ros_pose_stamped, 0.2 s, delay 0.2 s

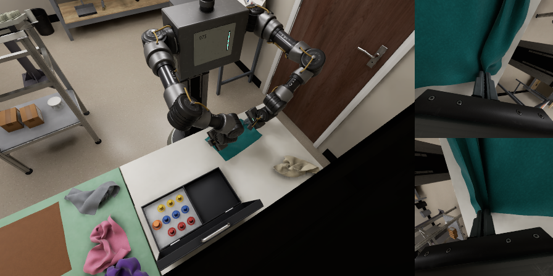R 393 -145 862, -49 -7 -87, 86 14 -50, 2. L 372 105 861, -49 -9 -87, -85 -15 50, 2. Base. Camera 896 -499 1835, -46 30 -84, 49 87 5
right_pose: {position: {x: 0.3928, y: -0.1445, z: 0.8620}, orientation: {x: -0.627, y: -0.735, z: 0.195, w: 0.169}}
right_gripper: {position: 0.0024}
left_pose: {position: {x: 0.3725, y: 0.1050, z: 0.8613}, orientation: {x: 0.742, y: -0.620, z: -0.165, w: 0.197}}
left_gripper: {position: 0.0024}
base: {forward: 0.0000, left: 0.0000, turn_left: 0.000}

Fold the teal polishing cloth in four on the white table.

right_pose: {position: {x: 0.3650, y: -0.1496, z: 0.8612}, orientation: {x: -0.627, y: -0.735, z: 0.195, w: 0.170}}
right_gripper: {position: 0.0000}
left_pose: {position: {x: 0.3401, y: 0.0997, z: 0.8601}, orientation: {x: 0.741, y: -0.620, z: -0.165, w: 0.198}}
left_gripper: {position: 0.0000}
